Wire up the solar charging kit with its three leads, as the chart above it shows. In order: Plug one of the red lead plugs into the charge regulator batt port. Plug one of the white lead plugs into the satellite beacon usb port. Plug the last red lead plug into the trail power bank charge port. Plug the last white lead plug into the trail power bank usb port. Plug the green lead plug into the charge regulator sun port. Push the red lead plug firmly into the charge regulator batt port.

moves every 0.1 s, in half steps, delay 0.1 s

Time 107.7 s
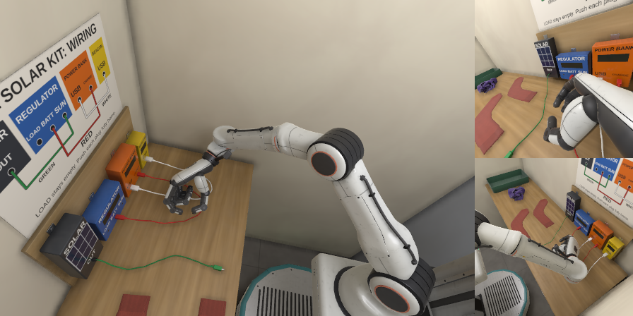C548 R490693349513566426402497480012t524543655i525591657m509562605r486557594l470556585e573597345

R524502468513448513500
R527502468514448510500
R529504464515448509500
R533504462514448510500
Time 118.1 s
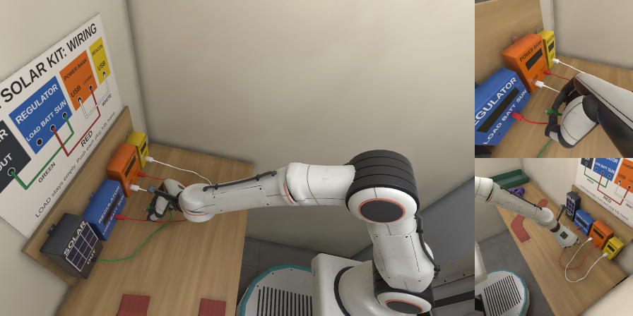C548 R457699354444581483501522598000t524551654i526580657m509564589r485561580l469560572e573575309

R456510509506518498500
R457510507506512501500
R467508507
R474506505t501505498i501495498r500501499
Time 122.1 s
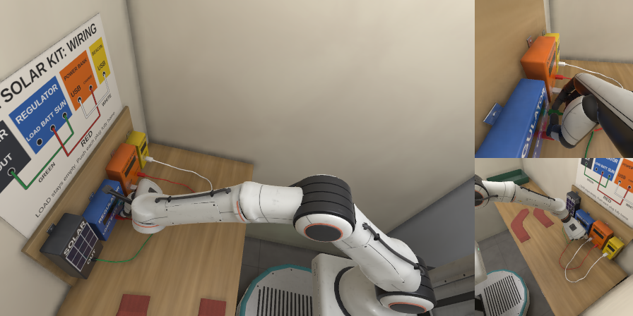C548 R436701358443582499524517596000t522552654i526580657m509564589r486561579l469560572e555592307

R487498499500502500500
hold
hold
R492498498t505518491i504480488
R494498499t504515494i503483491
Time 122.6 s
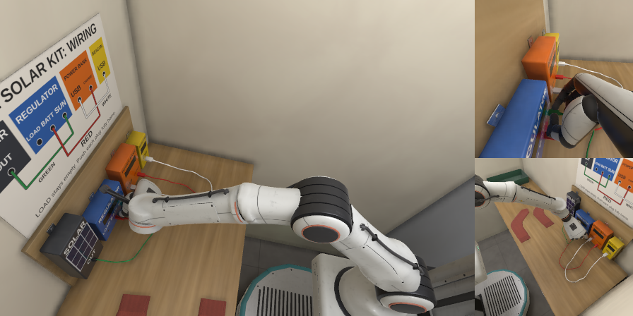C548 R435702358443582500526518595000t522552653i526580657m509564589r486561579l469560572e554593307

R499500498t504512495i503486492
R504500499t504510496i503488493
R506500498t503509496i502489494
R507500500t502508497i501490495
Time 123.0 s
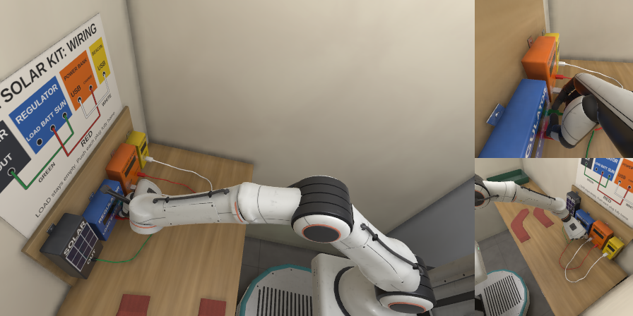C548 R435702358442582500525518595000t523552654i526580657m509564589r486561579l469560572e555593306

Ri501491495
Rt502508497
Rt502507497i502492496
Rt501507497
Rt501505498i501494497
Rt500502499i500498499
Rt500499500i499500500
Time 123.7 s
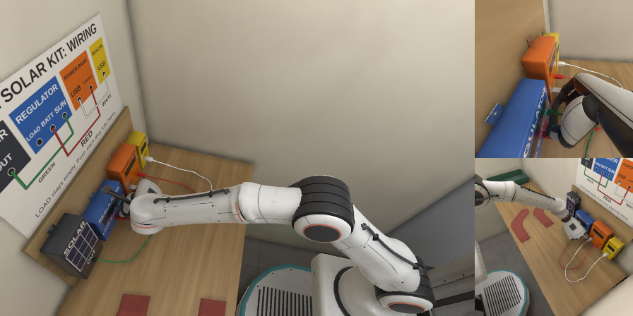C548 R436702358443582500525518595000t524551654i526580657m509564589r486561579l469560572e555592306

Rt500499500i500501500
Rt500498500i500502500
Rt500498500i500502500
Rt500496500i499504500
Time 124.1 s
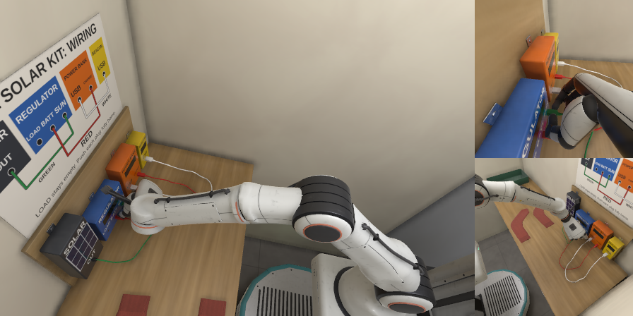C548 R436702358443582500525518595003t524549654i526582658m509564589r486561579l469560572e555592306

Rt500496500
Rt500496500
hold
R503496501i500500499
R504488499r501500500l499500500
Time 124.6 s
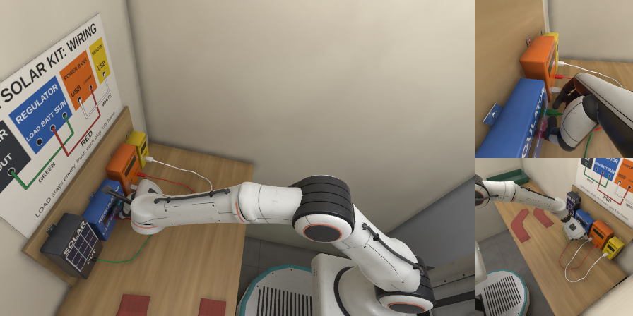C548 R436702358443582500525518595009t524544654i525586658m509564589r486561579l469560572e555592307

R509480499t500501500i500502499m500499503r501499502l499499502
R515476497t500503500m500498509r500498506l500498505
R519476497i500501500m500497511r499498505l502496506
R528474496m499499510r499498509l501499505
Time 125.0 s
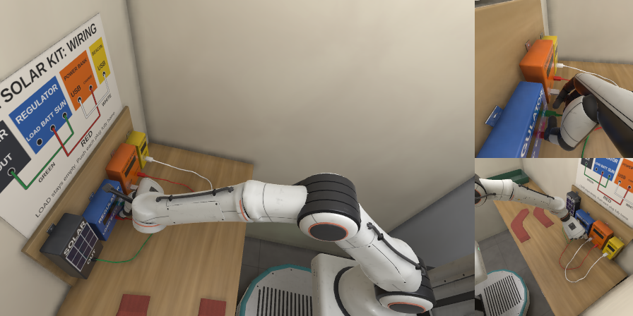C548 R438699358443582500525517595009t524545654i525587656m509562593r487560582l468558574e557589306

R542468494502502499500t500497500i499503500m499501507l501500505
R558464491506508498500t500491501i499509500m500500503r500499507l500501504
R572462486514512500500t499486503i498513500m500501503r500500503
R586458482522512505500t499489502i498511501r500500502l501500502
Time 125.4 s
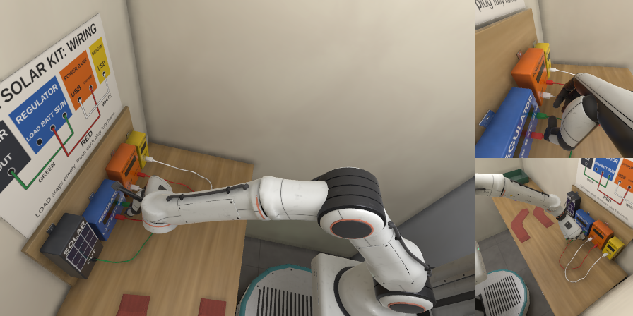C548 R446692357443582503527515595013t524542654i524591657m509561604r486558592l469557581e564582304

R591458482523512509500
R586464485519508511500t500498500l501499501
R569472489515502509500l500499501
R555478493
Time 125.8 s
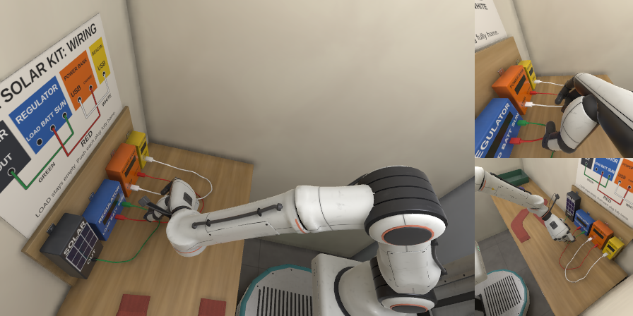C548 R465683354439576520534503594030t523531656i523602658m509562605r486557594l470556583e576571298

R539484494
R522490497500502500500
Rl501500501
hold
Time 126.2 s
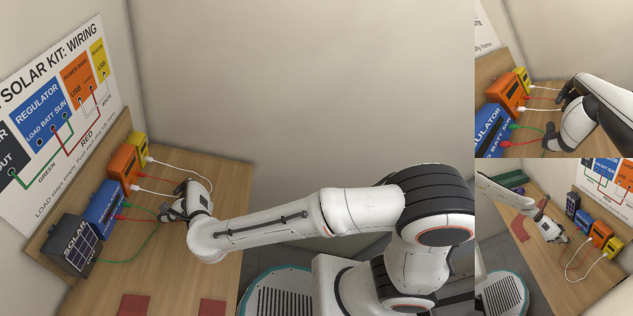C548 R474679353437574523534500594030t523531656i523602658m509562605r486557594l469556584e583566297

hold
hold
hold
R485504495501498502500t501506498i501494499
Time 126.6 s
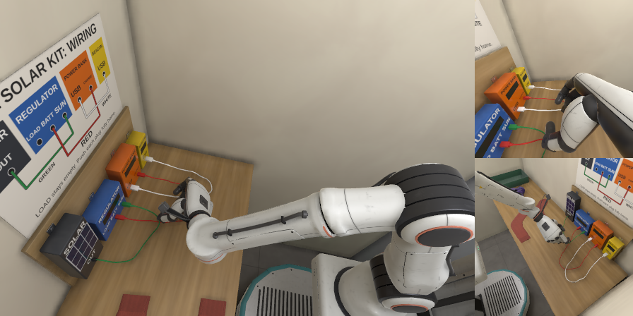C548 R474680353437574523534500594030t523531656i523602658m509562605r486557594l470556585e583567297

R466512491503496501500t501511498i501489499
R450518489506494498500t500501500i500499500m500500499l500500499
R436522487508490497500t499496500i500498500m500499500l500499500
R424526483509486496500t500501500i500496500
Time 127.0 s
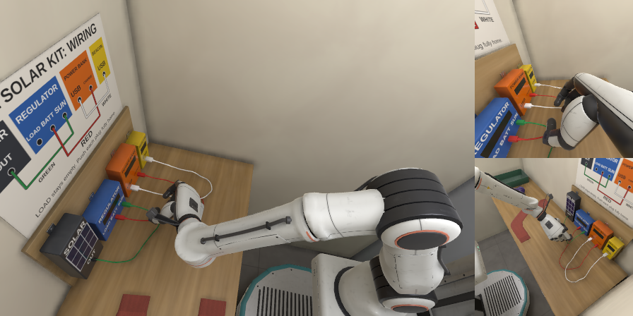C548 R465683351437574523531497595022t524537655i524597657m509562605r486557594l470556584e577570296

R416528481512484492500t501505499i501494499m500500501
R416532481513484487500t501506499
R420534483513486484500t500501499m500501500l500501500
R437540488510488486500t500502499i500496499m500500498r500500498l501501498
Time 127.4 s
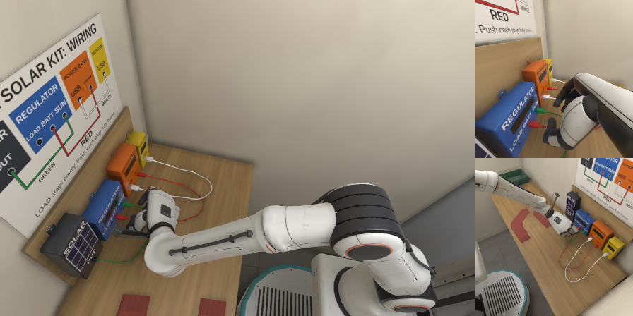C548 R446690347441578523519486597015t524540654i525592657m509562606r486557594l470555585e564581295

R456544495507492488500t500502500i500499500m500501500r500499500l501500500
R476538499503496493500t500501500i500498499m500500501
R486530500t500501501i500501500r500500501l500500501
R494514502
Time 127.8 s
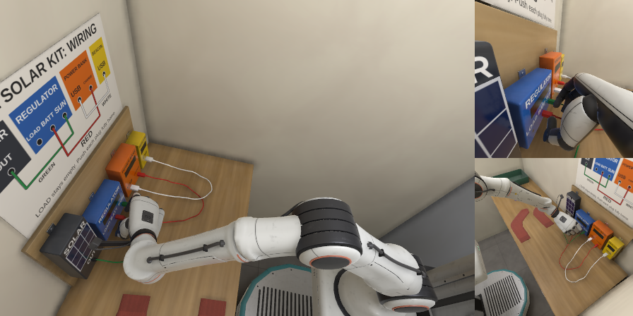C548 R438700346447582523513481597013t524542654i525590656m509562605r486557594l470555585e554592295

R501504502
hold
R503498501
hold
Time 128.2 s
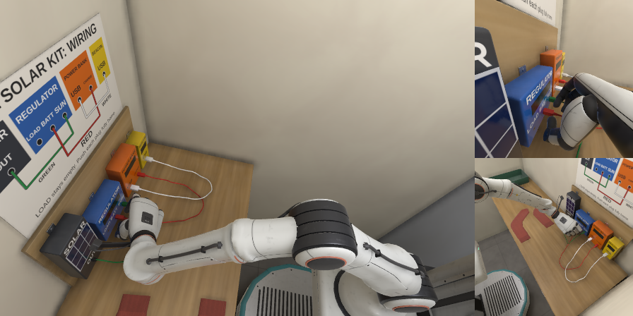C548 R437701346446581523513481597013t524542655i525591656m509562605r486557594l470555585e553594295

hold
R507500500t500505500i500496501
R512502500
R514504500499500503500t500504500i500495500
R514504500501498504500t500500499i500498498
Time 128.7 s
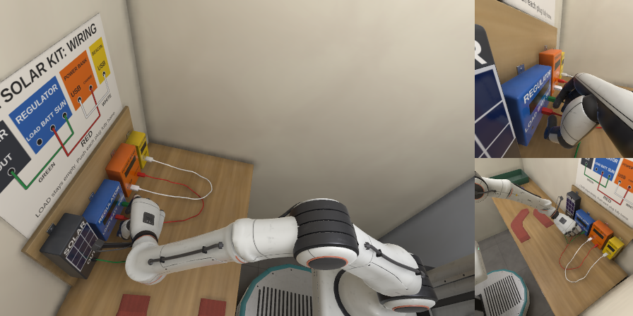C548 R438702346446581523513481597007t524546655i525588657m509562605r486557594l470555585e553593295

R516504502t501504498i501495497m500500497r500500497l500500497
R512502504501500502500t500498500i500499500m500501500r499500500l501500500
Rt500501499i500497499m500500499r500500499l501500499
Rt500500501i500501501m500500502r500500502l500500501
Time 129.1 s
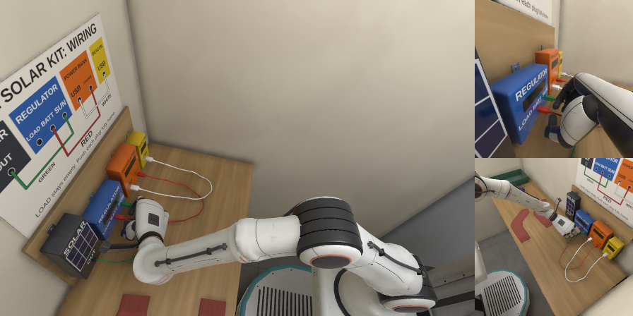C548 R441703346444580523512480597005t524547654i525585656m509562604r486557593l470555584e554592295

R503498501l500500501
Rt500504501i500497501r500500501
Rt500505500
Ri501495500
Rt500503500i501495500
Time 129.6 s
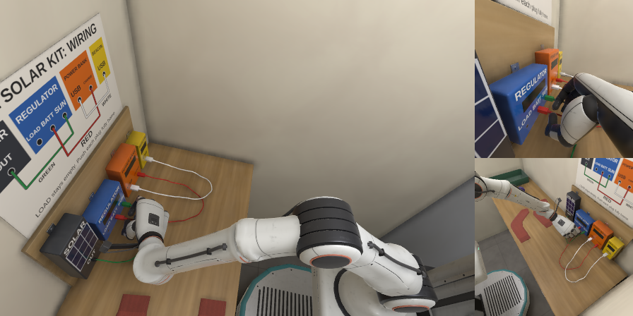C548 R441703346444580523513480597000t525552654i526582657m509561605r486557594l470555585e554592295

Rt500503500i501495500
Rt500503500i500495500
Rt500504500i500495500
Rt500504500i500495499
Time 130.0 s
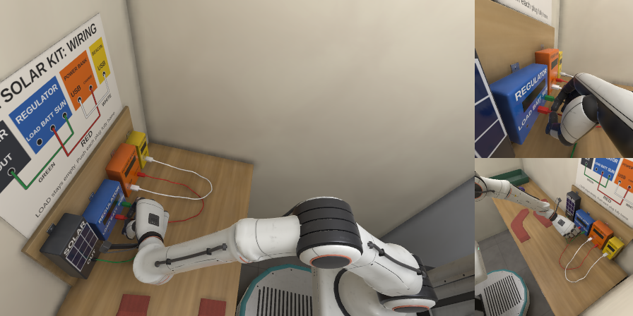C548 R441703346444580523513480597000t525555655i526576657m509562605r486557594l470555585e554592295

Rt500499500i501494499
Rt500503498i501496498m500500499r500500499l501500499
Rt501505497i501495497m500500496r500500496l501501497
Rm500499495r500500496l501500496
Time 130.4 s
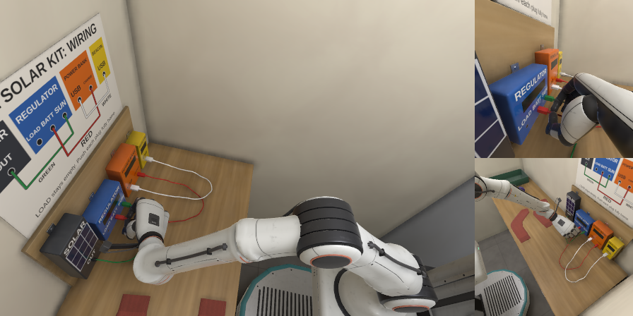C548 R441703346444580523513480597000t524554655i527574657m509562604r486557593l470555584e554592295

R500496500m500500495r500500496l500500496
R499496498m500500496r500501496l500501497
R497494499m500501497
R494494499r500502498l500501499
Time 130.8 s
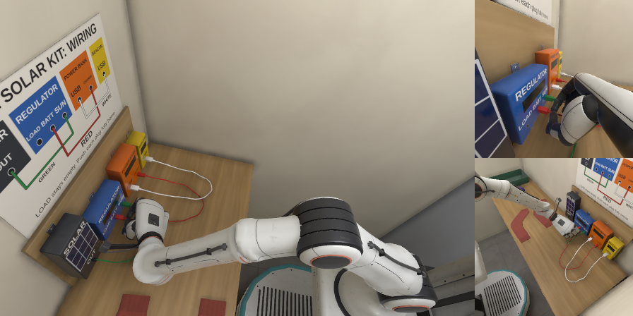C548 R441702346445580523513480597000t524555655i527574657m509562598r486557588l470557579e554592295

R494492499
R492492498t501505498
R490494499m500500501r500500501
R490496499
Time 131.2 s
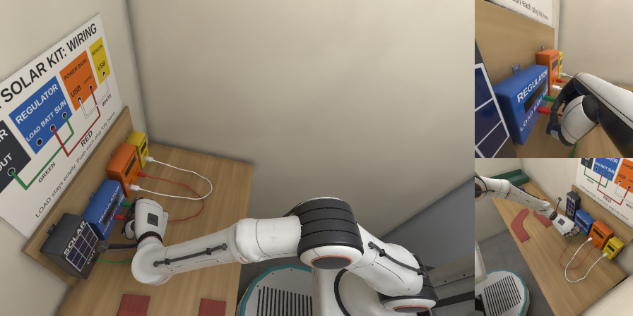C548 R440702346445580523513481597000t523555654i527574657m509562597r486559586l469557578e554592295

R490496499l501499501
hold
R491496501
hold
R493496500
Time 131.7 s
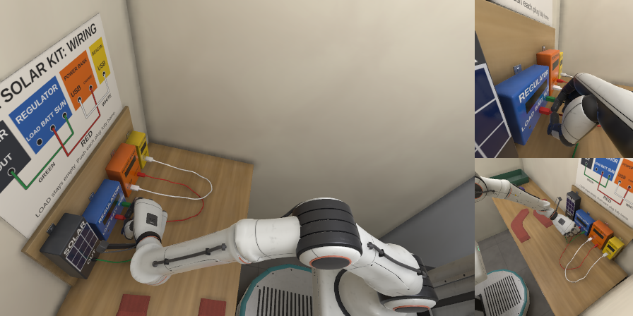C548 R440702346445580523513480597000t521555654i526575657m509562598r486559587l470556579e554593295

hold
Rt504506498i501494497m500500499r499500499l500501499
hold
R490496499t504507497i501493496m500500498r500500498l500501498
R488496500
R487496499t504509497i501492496m500500497r500501497l501500498
hold
Rt505510496i502491495m499501497r500501498l501501498
hold
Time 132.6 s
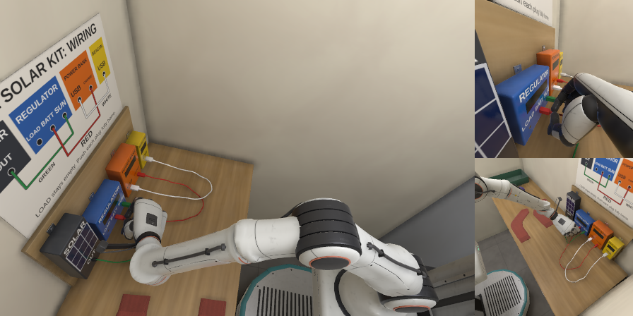C548 R440702346445580524513481597000t521555654i526575657m510562594r486559584l470557576e553593295

Rt505511496i502490495m500501498r500501498l500501498
Rt505511495i502489494m500500498r499501498
hold
R491496501t505510496i502490495m500500498r500501498l500500499
R496496501i502491495r500501498
R500496500t505509497i502491496l500501499
R502496499
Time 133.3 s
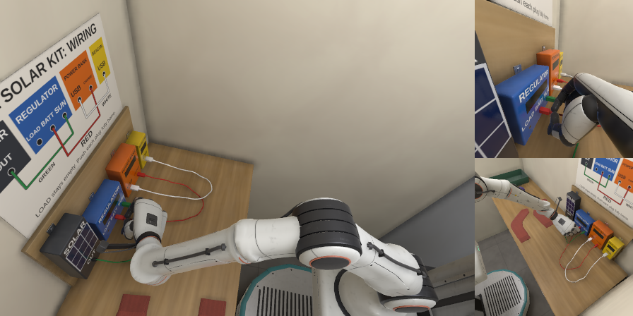C548 R440702346444580523513481597000t521555654i527575657m509563590r486561580l469559573e554593295

R504498499t504508497i501492496
R504498499m500501499
Rt503507497i501493496
Rt503505498i501495497
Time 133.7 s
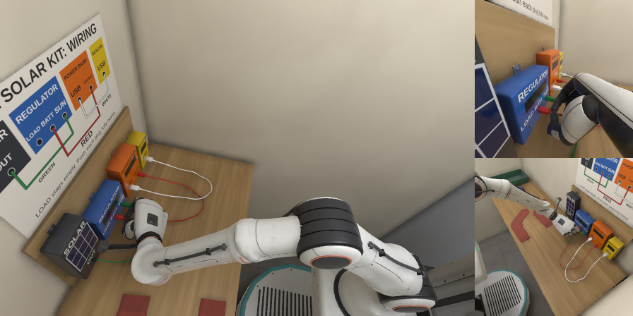C548 R440702345444580523513480597000t522555655i526575657m509564589r486561580l468560573e554592295

Rt503504498i501496498m500499502r500500501l501499501
Rm500499503r500499502l501499502
Rm500499503r500499502l501499502
Rm500500502
Rt502501498i500500498m500500503r500499503l501499502
Rt502496499i499507499m500497506r500500505l500500504
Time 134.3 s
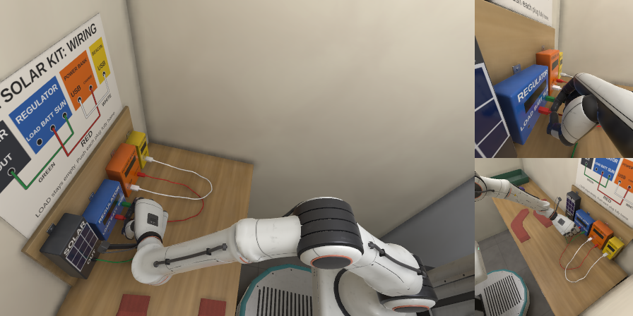C548 R440702345444580523513480597000t523555655i527575657m509563592r486560582l469558575e554592295

Rt501492501i498511500m500496508r500499505l500499506
Rt500492501m500500509r500499504l500499504
Ri499505500r500500503l500499503
Rm499502504r500500503l501500502
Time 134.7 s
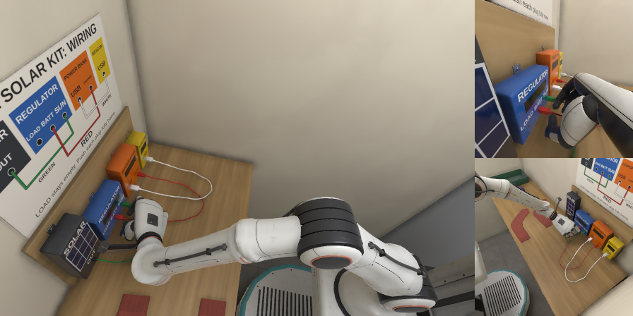C548 R440702345444580523513480597005t524547655i525586657m509561603r486559589l469557581e554592295

Rr500500503l501500502
R503496501
R507490500m500500501r500499502l500499501
R513482498t500501500l500499501
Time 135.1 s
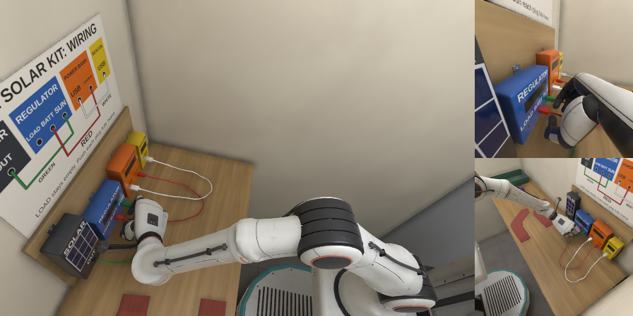C548 R440701345444580523513480597007t524546655i525587657m509562605r486559592l469557583e554592295

R518478498r500499502l501499501
R521478499
R525476498
R531474496t500497500i499502500
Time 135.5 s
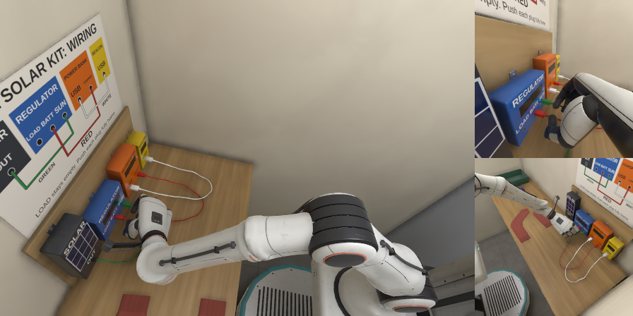C548 R444697345444580523513480597006t524547655i525587657m509561605r486557594l470556584e557588295

R547470496495504503500t500491500i499508500
R562466493491510508500t499486500i498513500
R571458492487518516500t499488501i498512501
R574454490481522519500
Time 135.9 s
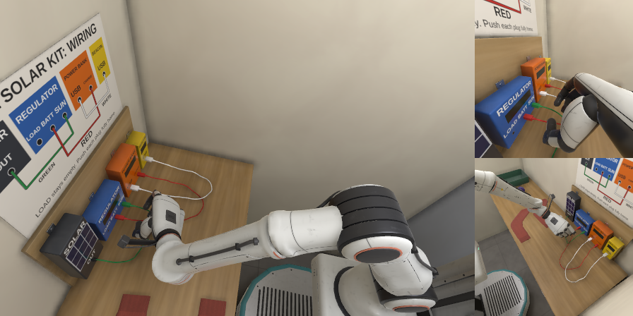C548 R455690344441578523518486597023t524535655i524598657m509562606r486557594l470556584e565579294

R571454492482522516500
R561462494485518510500t500499501
R546474494492510503500
R536482496497504499500
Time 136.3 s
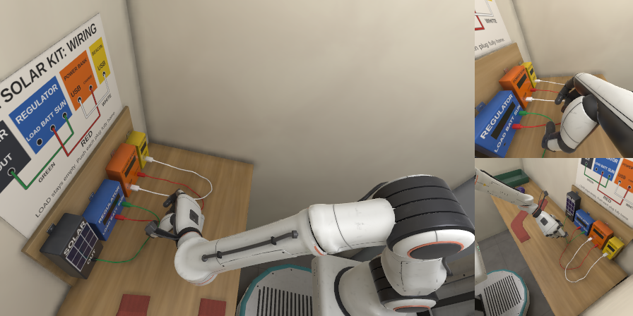C548 R469681342436573522533500594030t523531656i523602658m509562606r486557594l470556584e578569293

R521490499
hold
hold
hold
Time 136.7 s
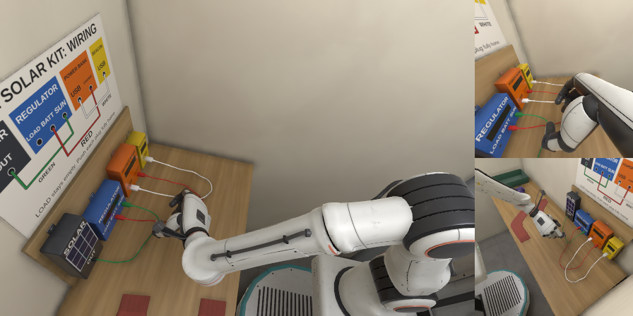C548 R472679341437574523534500594030t523531657i523602658m509562606r486557594l470556584e583567293

hold
hold
hold
hold
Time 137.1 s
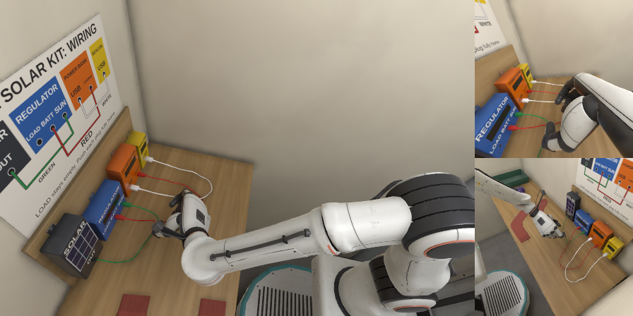C548 R472679341437574523534500594030t523531657i523602658m509562606r486557594l470556584e583567293

hold
hold
hold
hold
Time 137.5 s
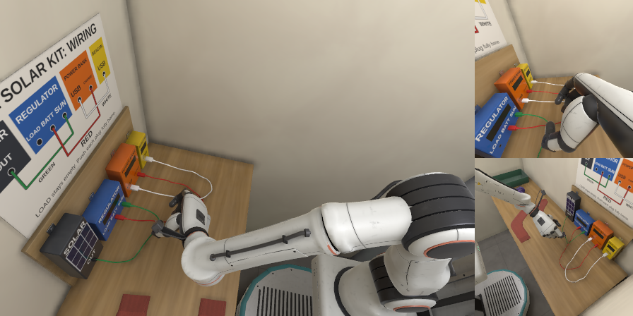C548 R472679341437574523534500594030t523531657i523602658m509562606r486557594l470556584e583567293

done
